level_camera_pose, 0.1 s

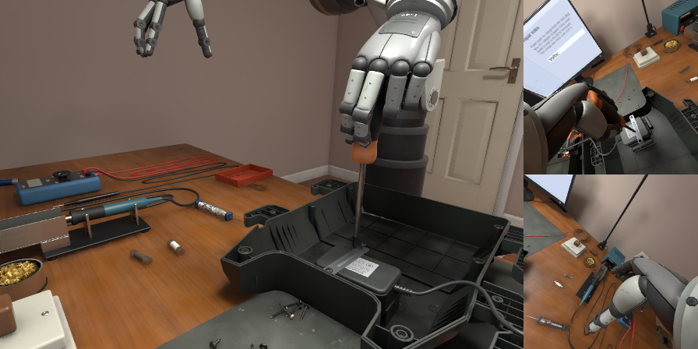R -127 -27 537, 0 100 0, -77 0 -63, 81, tips 13 -10 103, 18 89 104, 3 90 105, -11 90 102, -24 88 86. L 104 59 331, -6 99 13, 58 -7 81, 20, tips 12 -23 104, 20 -54 105, 5 -56 104, -9 -36 47, -18 -35 43. Camera 254, 0 30 95, 100 -1 0
R468493384500600500423500437081t500500500i500500500m500500500r500500500l500500500 L526515333494599513558493581020t500500500i500500500m500500500r500500500l500500500

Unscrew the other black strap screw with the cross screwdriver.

R468494384500600500423500437081 L525515332499599515586493551005t503479493i498507498m500507497
